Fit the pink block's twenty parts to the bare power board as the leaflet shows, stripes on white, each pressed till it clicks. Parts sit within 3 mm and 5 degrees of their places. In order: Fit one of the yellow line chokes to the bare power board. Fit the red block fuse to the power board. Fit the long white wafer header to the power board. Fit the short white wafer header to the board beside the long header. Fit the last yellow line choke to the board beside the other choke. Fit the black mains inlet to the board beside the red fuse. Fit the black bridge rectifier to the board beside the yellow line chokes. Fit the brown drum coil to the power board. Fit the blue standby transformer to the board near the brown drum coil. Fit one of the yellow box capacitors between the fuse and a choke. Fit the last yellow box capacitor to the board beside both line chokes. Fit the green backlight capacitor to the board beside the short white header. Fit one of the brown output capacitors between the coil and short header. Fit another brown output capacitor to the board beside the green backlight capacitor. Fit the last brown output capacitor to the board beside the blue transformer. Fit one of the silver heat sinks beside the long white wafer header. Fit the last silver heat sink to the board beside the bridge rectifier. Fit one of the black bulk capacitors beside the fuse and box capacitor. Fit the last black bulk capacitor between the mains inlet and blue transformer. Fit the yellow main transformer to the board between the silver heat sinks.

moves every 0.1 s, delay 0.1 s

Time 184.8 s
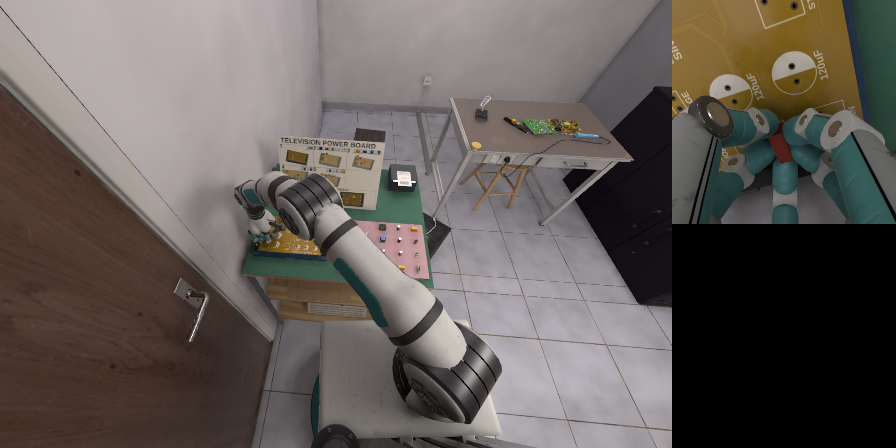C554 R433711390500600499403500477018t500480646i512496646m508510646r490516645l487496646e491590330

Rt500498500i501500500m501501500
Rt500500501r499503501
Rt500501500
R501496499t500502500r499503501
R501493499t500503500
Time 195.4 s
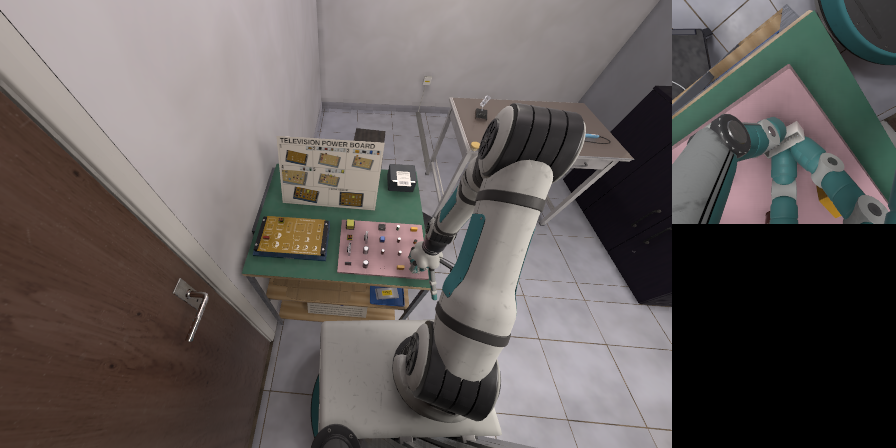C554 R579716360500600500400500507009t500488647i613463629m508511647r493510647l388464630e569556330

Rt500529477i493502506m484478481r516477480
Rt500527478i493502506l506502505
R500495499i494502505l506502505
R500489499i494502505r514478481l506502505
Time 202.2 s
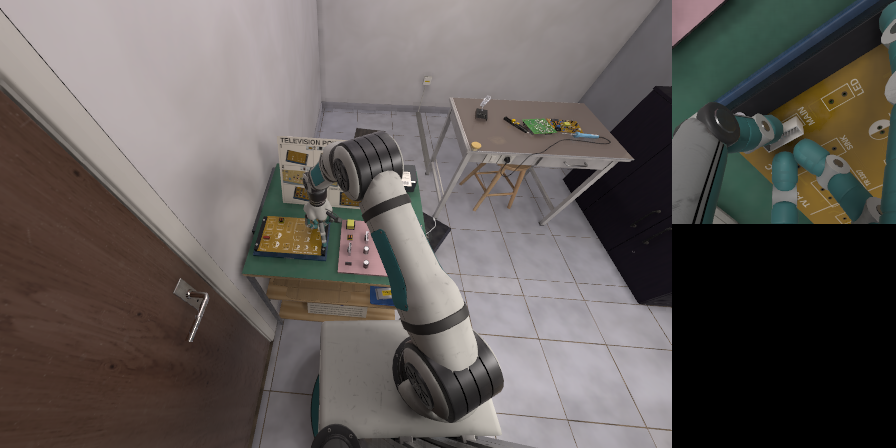C554 R484708404498600502400498505014t500485645i592470644m509512645r492512646l409470644e516572338

R527483491t500498501i517494488m501502502l484495490
R540488487i512496491l488496491
R549494484i508497493l490497492
R553498483499500500500t500499500i505498496m501500500l493498494
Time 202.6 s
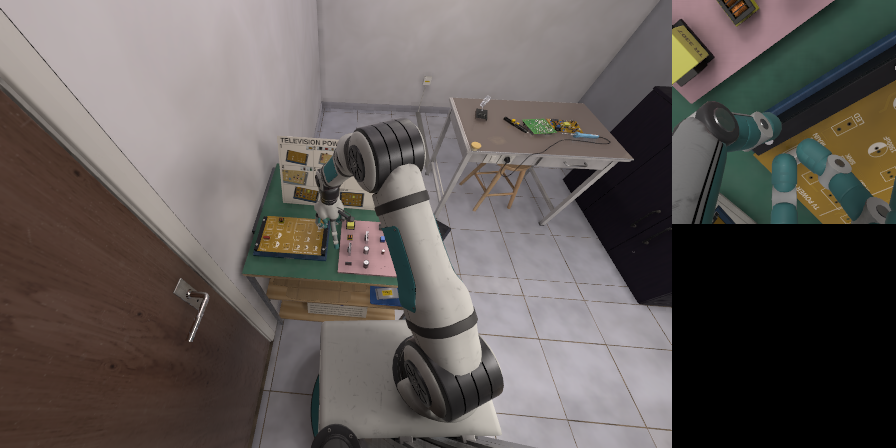C554 R500703399498600502400498505018t500483646i609464632m510514647r490514646l392465633e525563335

R553499483i504499497
R552499482499501499500
R552499482
R552499482
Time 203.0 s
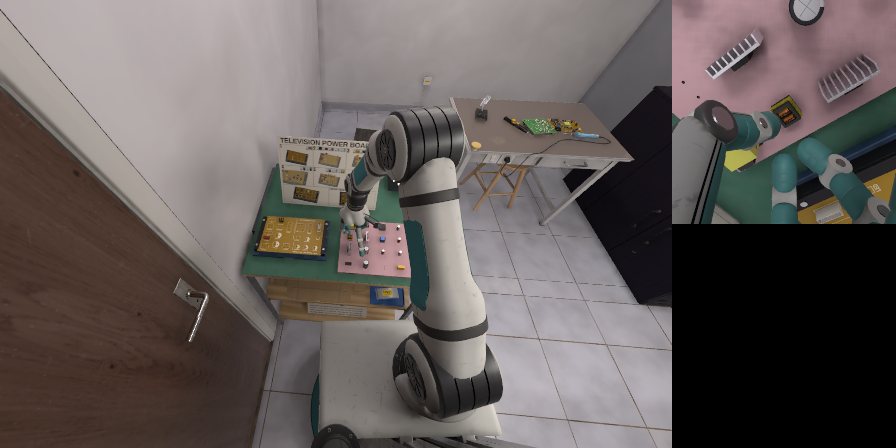C554 R523703392499600501400498506019t500482646i613463629m511514647r490514646l388464630e536557333

R553499483
R553499483
R552499483
R552499483
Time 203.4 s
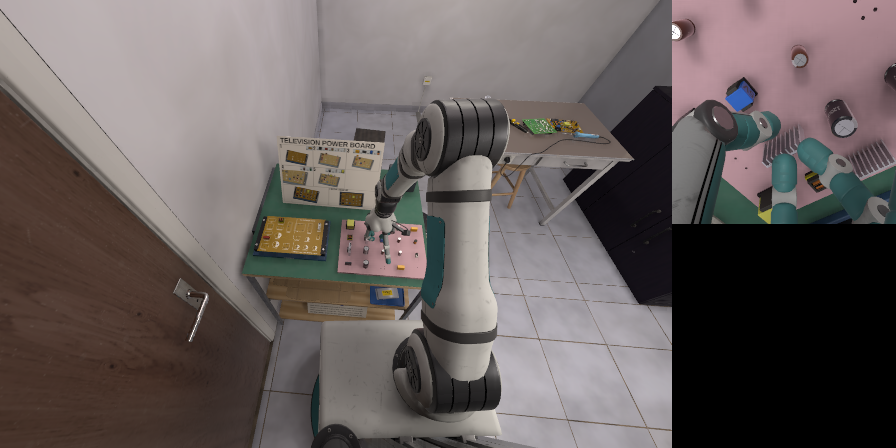C554 R546703385498600501400498506019t500482646i613463629m511514647r490514646l388464630e548553331

R553500483
R553500482499501499500
R551500483
R545503485
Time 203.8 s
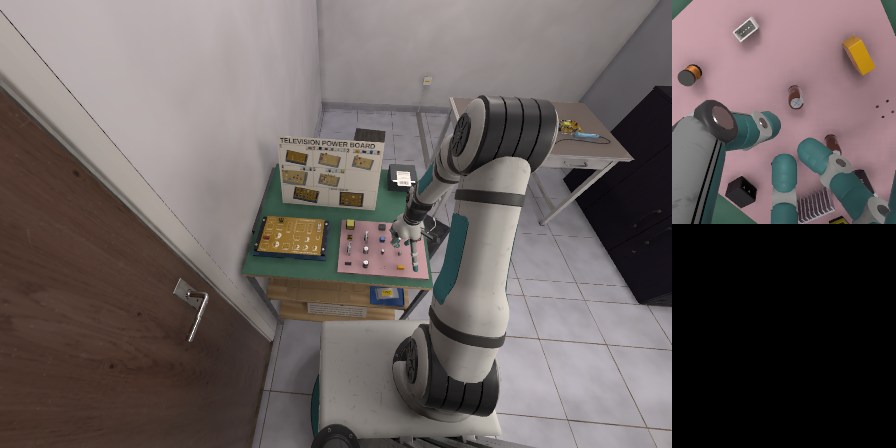C554 R568703378499600500400499507019t500482646i613463629m511514647r490514646l388464630e560552328

R537507488
R524510492
R512510495
R504506497
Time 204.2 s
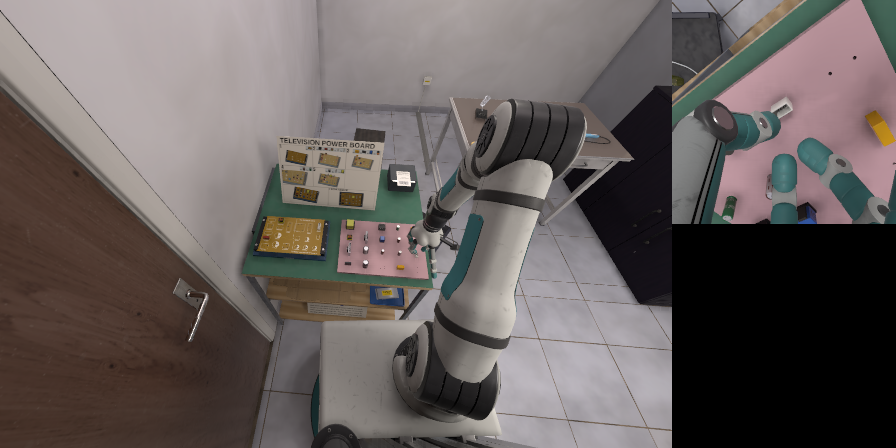C554 R579707375499600500400499507019t500482646i613463629m511514647r490514646l388464630e567554329

R501501499500500499500
hold
hold
R500511500500500499500
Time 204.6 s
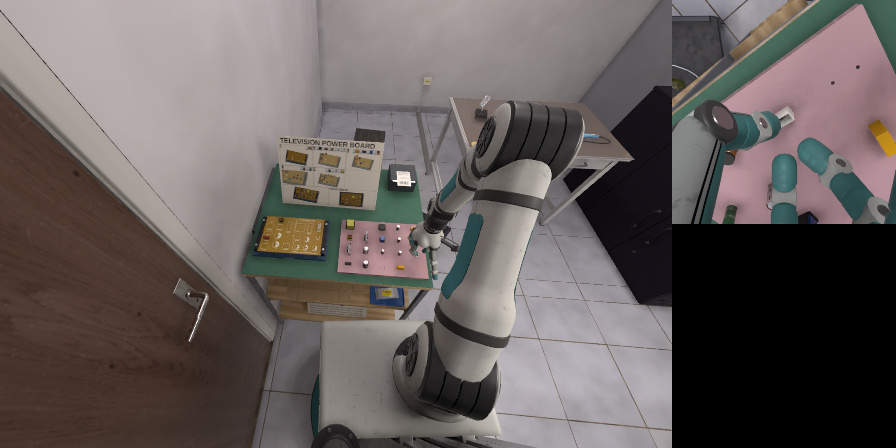C554 R580707375500600500400500507019t500482646i613463629m511514647r490514646l388464630e567554329

R499522500
R499521500
R500512499
hold
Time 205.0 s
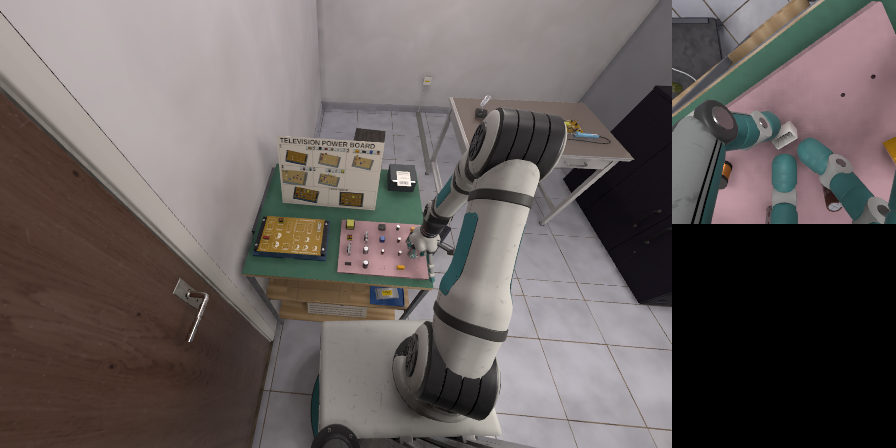C554 R580715375500600499400500507019t500482646i613463629m511514647r490514646l388464630e568560334

R500500499
hold
Rt500501500m499499500r501499500
Rt500504500m497496500r502496500
hold
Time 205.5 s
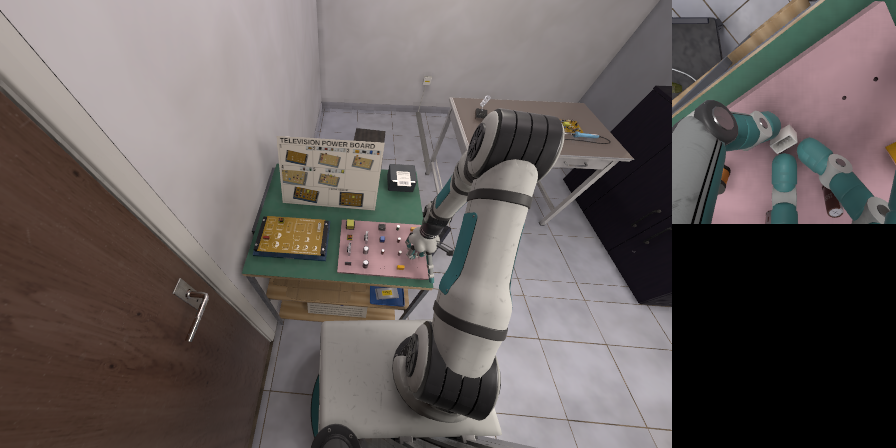C554 R580716375500600500400501507017t500483646i613463629m510513647r491513647l388464630e568560334

Rt500504500m496496500r503496500
Rt500504500m496496500r503496500
Rt500504500m496496500r503496500
Rt500501500m499499499r501498499
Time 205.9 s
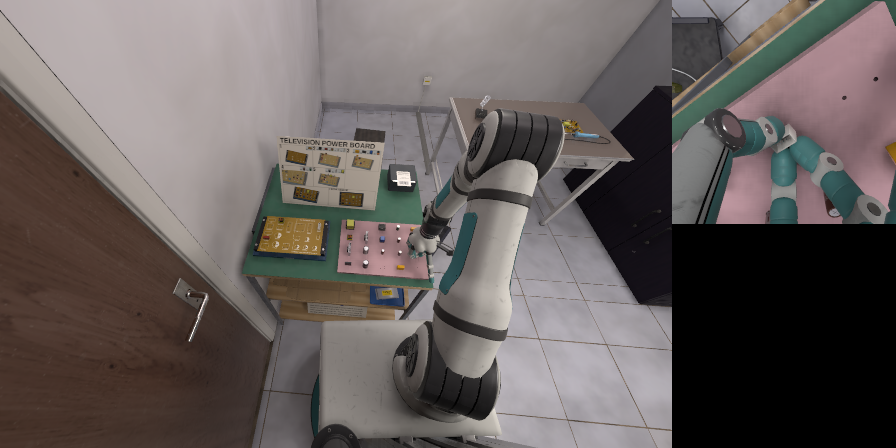C554 R580716375500600500400501507008t500487647i613463629m507510648r493510648l388464630e568560334

Rt500511493i498500501m493490493r507491493l502501502
Rt500522484i496501504m487482485r513483485l506502505
R501500499t500529477i494502505m483477479r517478480
R501499499i494502505l506502505
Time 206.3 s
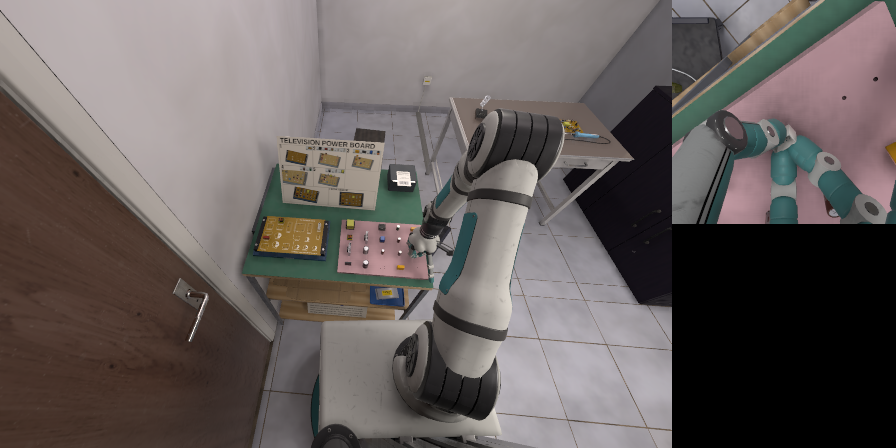C554 R580716375500600500400501507004t500489645i609464632m506508647r494508646l392465633e568560334

R500495499i494502505l506502505
R500489499i494502505l506502505
R500481499i494502504l506502504
R498476499t500526479i494502504l506502504
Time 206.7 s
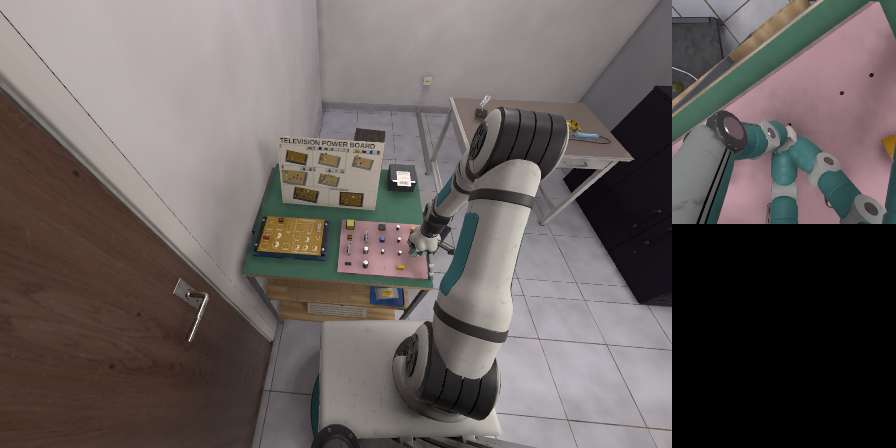C554 R580711375501600500400501507004t500490645i602467638m506508646r494508646l399467639e567557332

R484473502i494502504l506502504
R468474506i494502504l506502504
R455483509
R449494509
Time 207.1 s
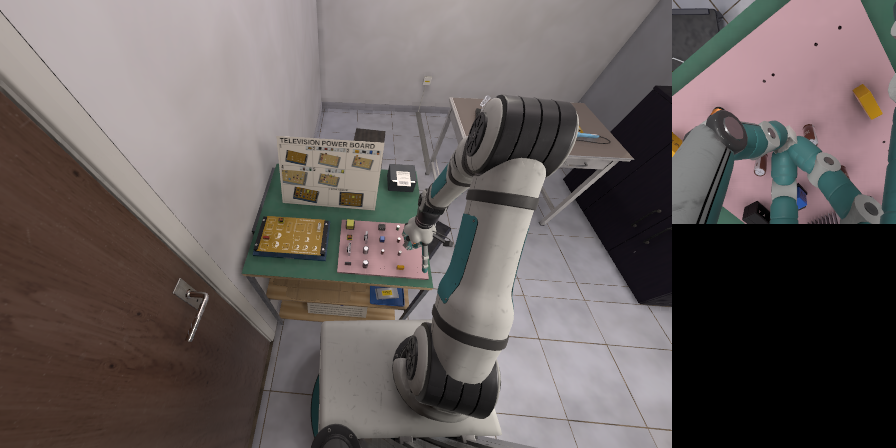C554 R567701378501600500400501507004t500490645i595469643m506508646r494508646l406469643e558551327

R447499510
R447499510
R447499509
R447499509
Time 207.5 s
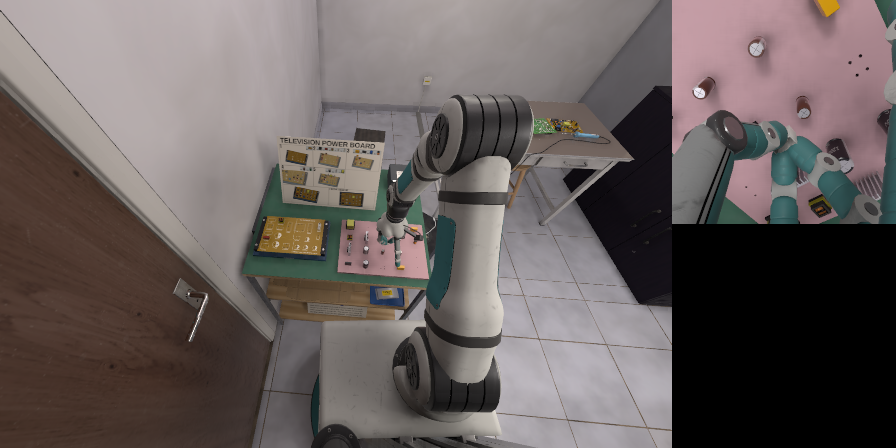C554 R544701382501600500400501507004t500490645i594469643m506508646r494508646l407470644e546551329

R447499510
R447499510
R447499510
R447500510
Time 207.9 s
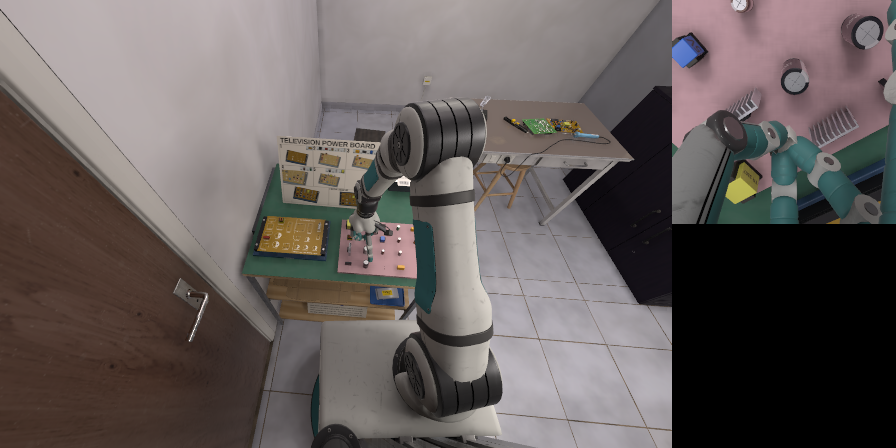C554 R520701386501600500400501507004t500490645i594469643m506508646r494508646l407470644e533554330

R447499510t500526480m484477479l500500499
R448499509
R448500510501500502500l501500500
R450503509r516478480l503501501
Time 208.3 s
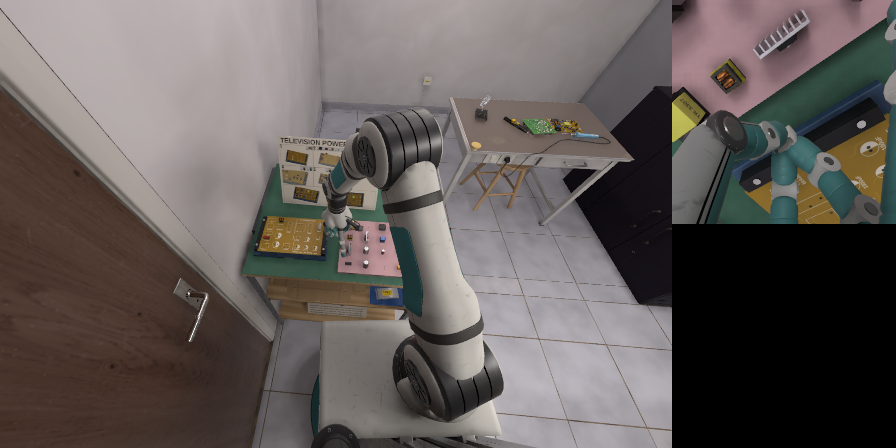C554 R497701391501600500400501507004t500490645i594469643m506508646r494508646l407470643e522560331

R460508507
R472512505
R487512502
R497510500
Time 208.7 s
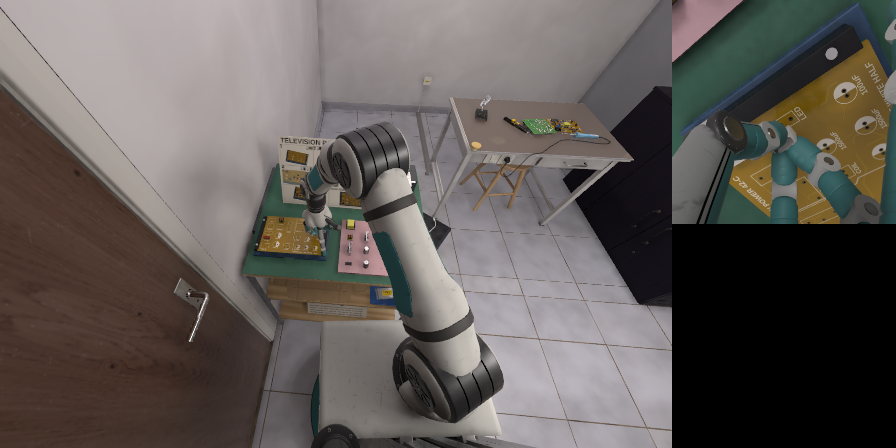C554 R484706393500600500400500507004t500490645i594469643m506508646r494508646l410471645e515567333

R501507499
R501503499
R501501499
hold
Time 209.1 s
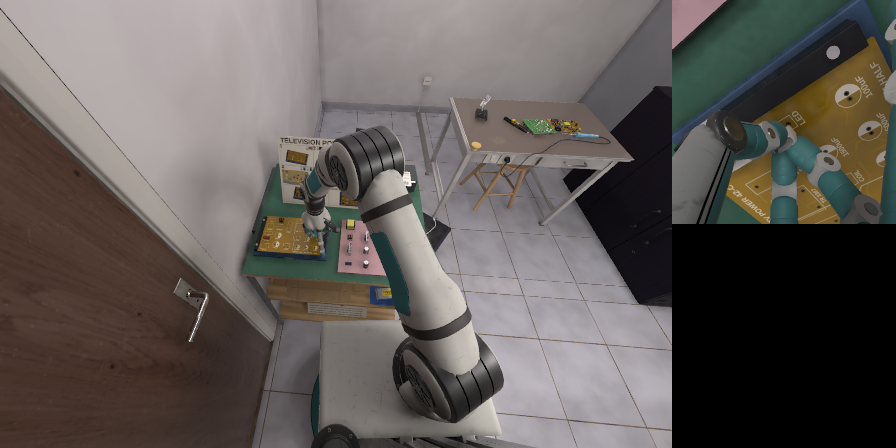C554 R483709393500600500400500507004t500490645i594469643m506508646r494508646l410471645e514568334

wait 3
Rt500525481m484476478
R502498499
hold
hold
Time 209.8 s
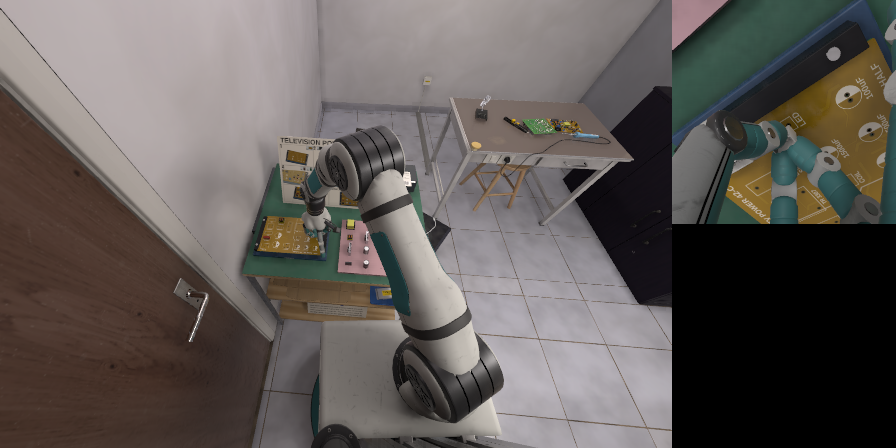C554 R484709393500600500400500507004t500490645i594469643m506508646r494508646l410471645e515568334

hold
R501500500499501500500
R501501500499502501500
R501502500
R501502499
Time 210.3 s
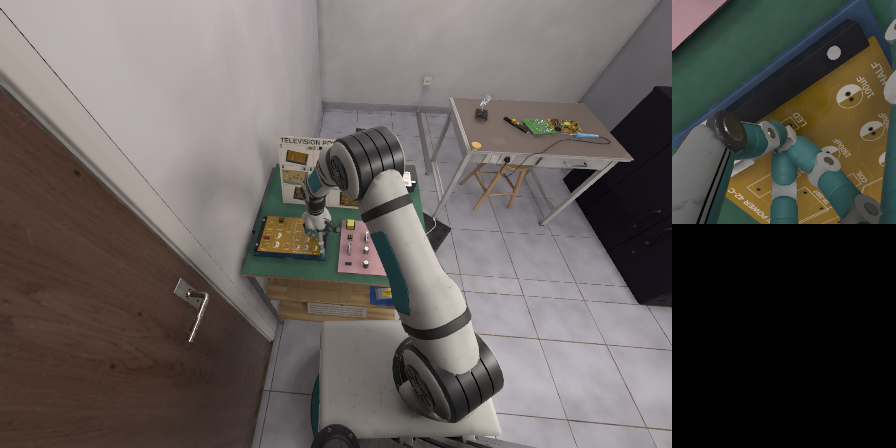C554 R484709393499600499400499509004t500490645i594469643m506508646r494508646l410471645e515569335

R500503499
R500503499
hold
hold
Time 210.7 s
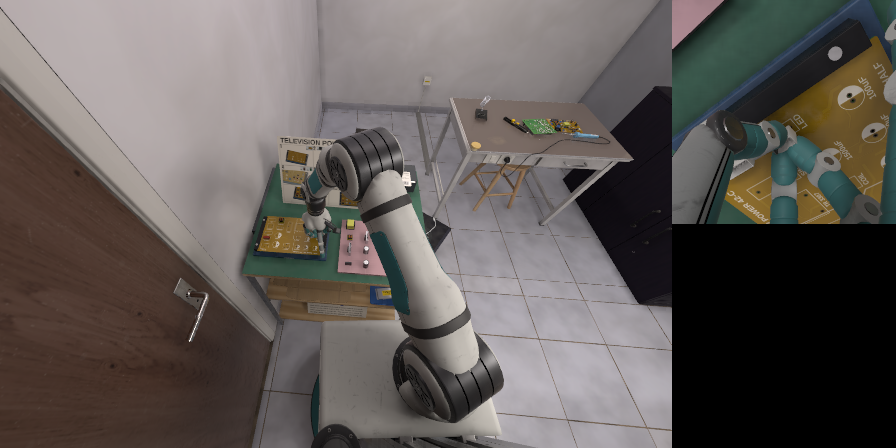C554 R483710394499600499400499509004t500490645i594469643m506508646r494508646l410471645e514569336

R501500499
R501498499
R500498499
hold
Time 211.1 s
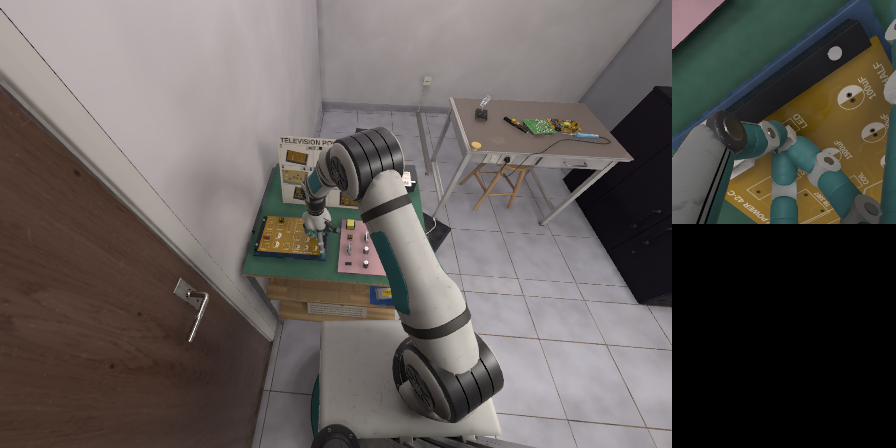C554 R483710393499600499400499509004t500490645i594469643m506508646r494508646l410471645e515569335

R500499498501500499500
R501501499
R501502499500500500500
R501502499
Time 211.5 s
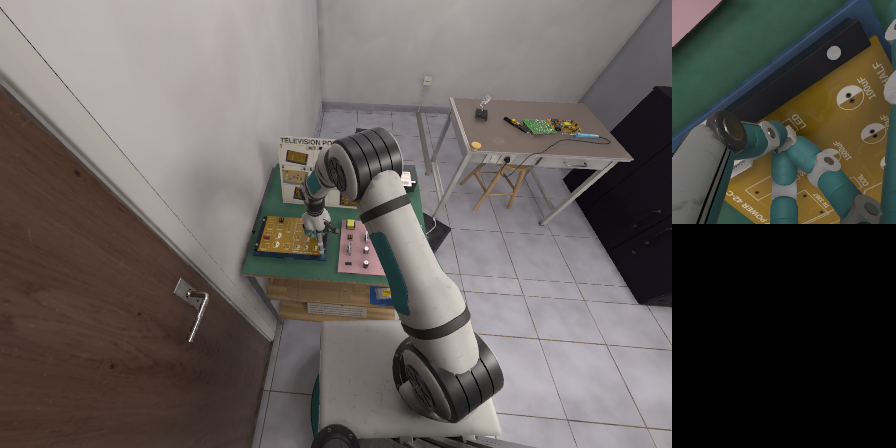C554 R483710393500600500400500509004t500490645i594469643m506508646r494508646l410471645e514569335

R501501499
hold
hold
R501502499
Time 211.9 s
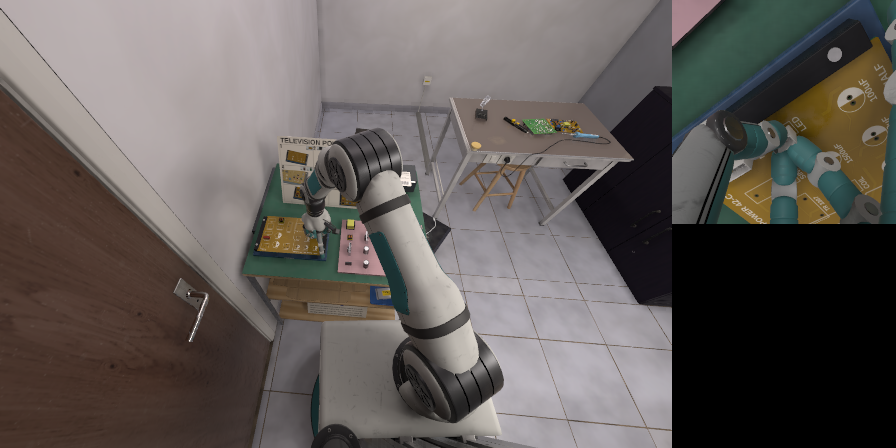C554 R483711393500600500400500509004t500490645i594469643m506508646r494508646l410471645e514570335

R501505499
R501507499
R501508499
R501508499
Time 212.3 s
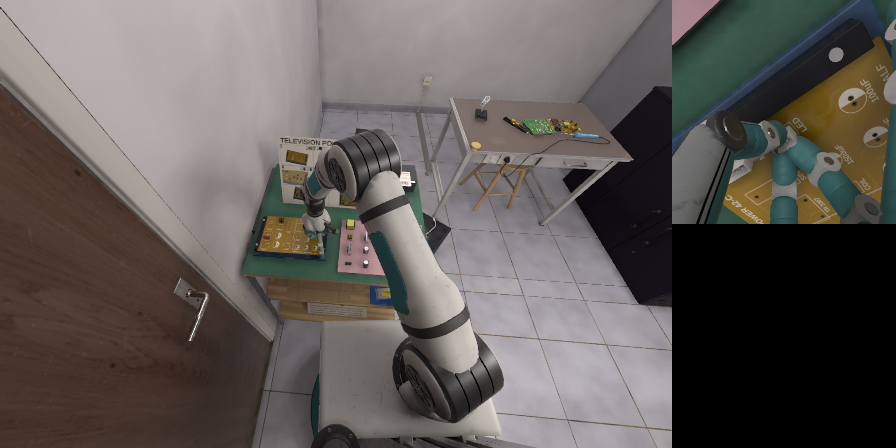C554 R483712394499600500400499509004t500490645i594469643m506508646r494508645l410471645e513571336

Rt500527479m484478480r515479481
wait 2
R501503499
R501500499t500521485m488483486r512483487
R501499499t500508496m496494496r504494496
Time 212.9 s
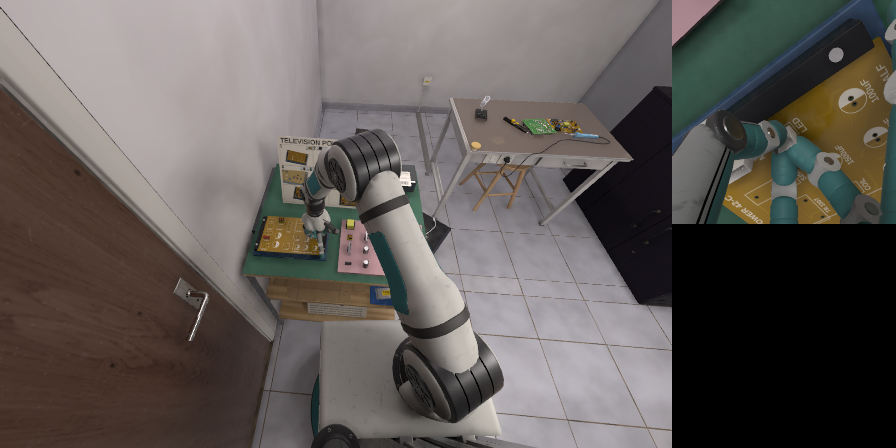C554 R483711394500600500400500509004t500490645i594469643m506508646r494508646l410471645e514570336

Rt500499500m500499500r500500499
Rm500500499r500500499
Rt500500499m500500499r500500499
Rt500500499m500500499r500501500
R501500499t500498499m501502500r499502500
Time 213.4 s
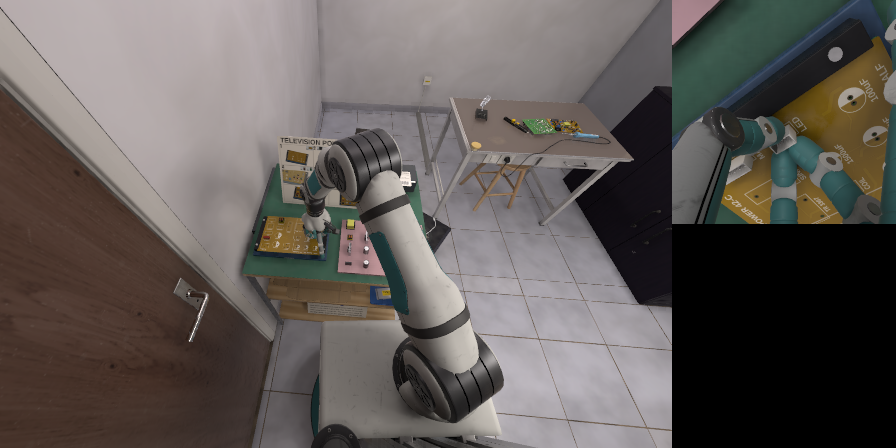C554 R483711393500600500400500509009t500487646i594469643m507510646r493510646l410471645e514570335

Rt500497500m501502500r499502500
Rt500497500m501502500
Ri505498497m502503500r499502500l493498497
Rt500500501i508497494m502503500r498502500l490497494
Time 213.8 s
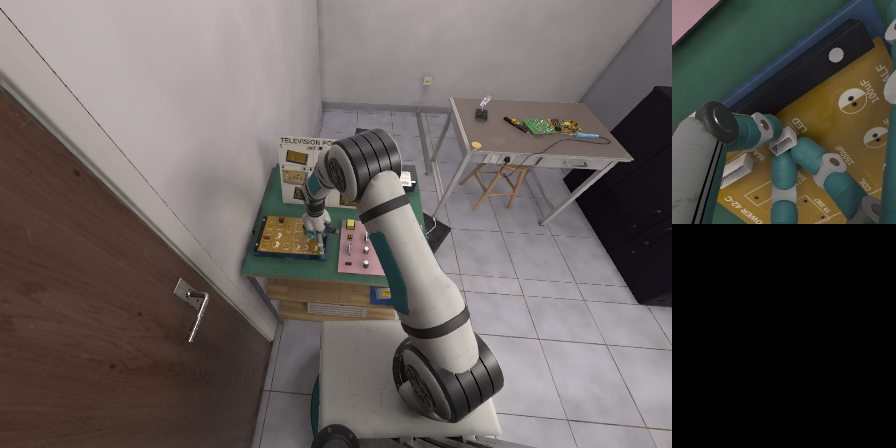C554 R483711393500600500400500509013t500484645i595469643m508511646r492512646l409471644e514570335

R501496499l491497495
R501493499i505499497
R501489499i505499496l494498496
R502486499t500498500i507498495m501502501r499502501l491497494
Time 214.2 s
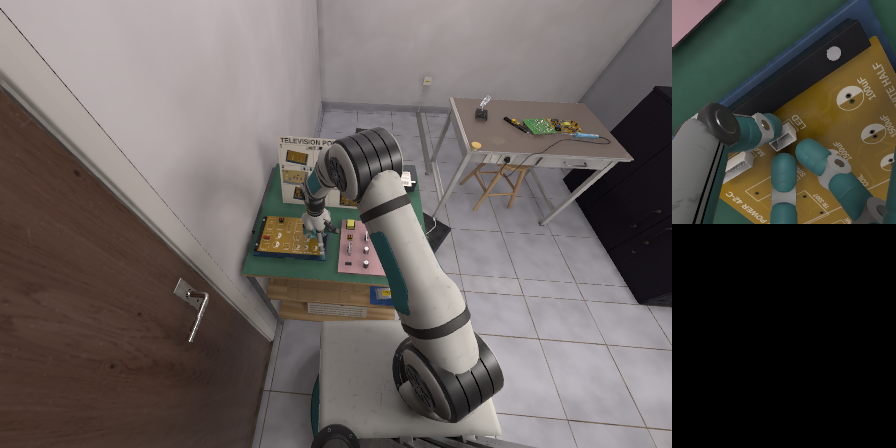C554 R483709393500600500400500509016t500484646i604466637m510514646r490513646l400468639e514568334

R511484500t500494500m503505501r497505501l490497493
R522484500t500492500i508497493m505506500r496506500l492497494
R534488501m504505500r496505500l496498496
R542494501500499500500t500496500l498499497
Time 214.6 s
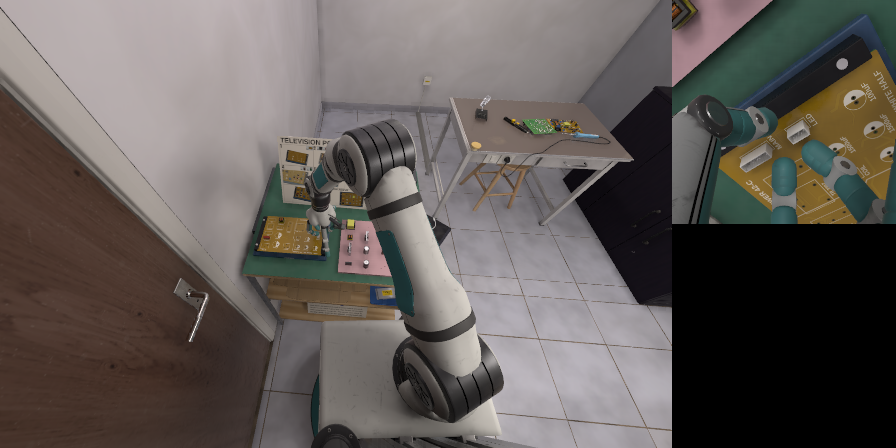C554 R492703394499600500400499509030t500477646i611464631m513519646r487518646l390464632e520563333

R545498501500499499500i502500498l497499497
R544500501i501500499
R538504500i501500499
R531507500i503499497
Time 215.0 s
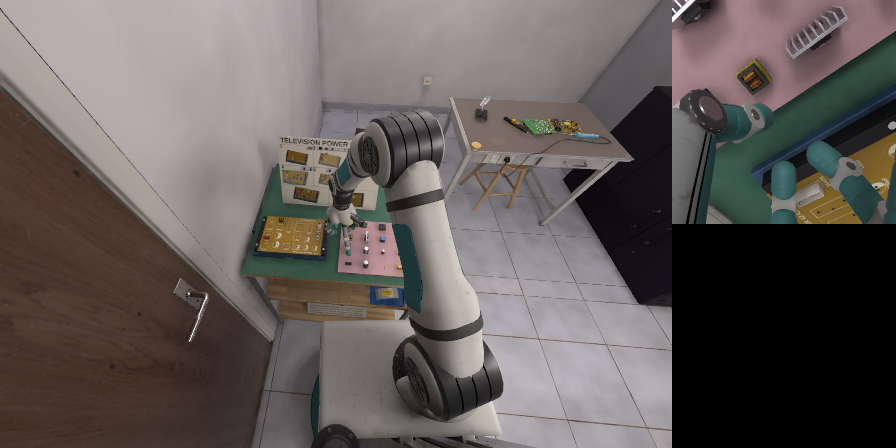C554 R510704395500600500400500508033t500475646i611464631m514520647r486520646l389464631e529561334

R520509500l497499497
R511509499
R504505499
R502501499
